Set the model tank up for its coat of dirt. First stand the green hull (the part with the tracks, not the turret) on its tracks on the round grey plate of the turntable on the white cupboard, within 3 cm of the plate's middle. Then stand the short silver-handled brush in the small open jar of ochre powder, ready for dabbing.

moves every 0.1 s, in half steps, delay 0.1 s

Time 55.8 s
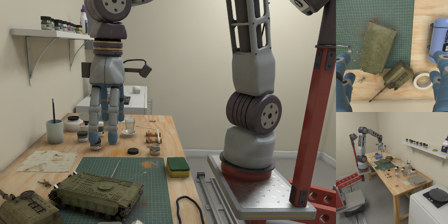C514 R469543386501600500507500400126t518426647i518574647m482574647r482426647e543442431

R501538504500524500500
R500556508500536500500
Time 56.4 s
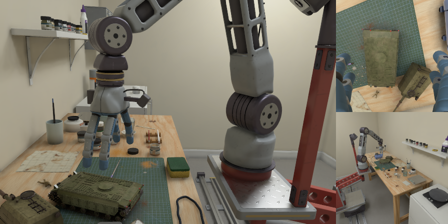C514 R470560391501600500475500403126t518426647i518574647m482574647r482426647e538444429

R505546538
R502530529
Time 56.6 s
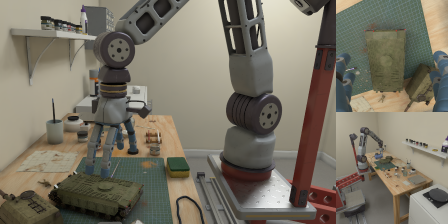C514 R470567396500600500471500404126t518426647i518574647m482574647r482426647e536445429

R502514514
R500506506
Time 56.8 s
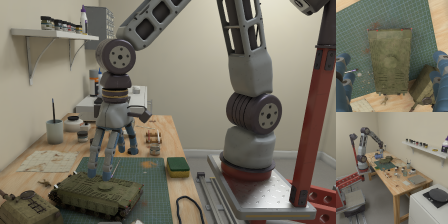C514 R471569398500600500472500404126t518426647i518574647m482574647r482426647e535445430

hold
R500500500
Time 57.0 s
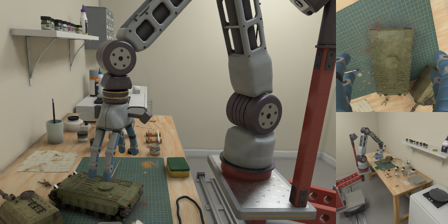C514 R471569398500600500472500404126t518426647i518574647m482574647r482426647e535445430

hold
R494502502
R485510504
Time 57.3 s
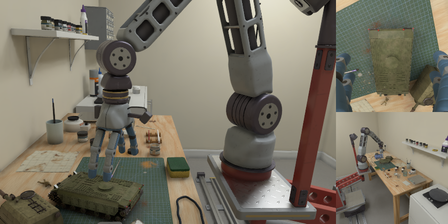C514 R471569398500600500472500404126t518426647i518574647m482574647r482426647e535445430

R470522511
R456532515
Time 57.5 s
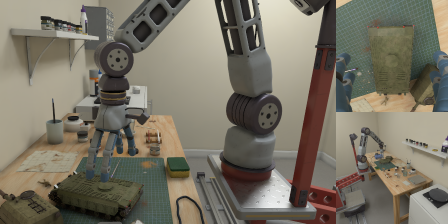C514 R468571399500600500472500404126t518426647i518574647m482574647r482426647e534446429

R449542517
R452550514498502501500
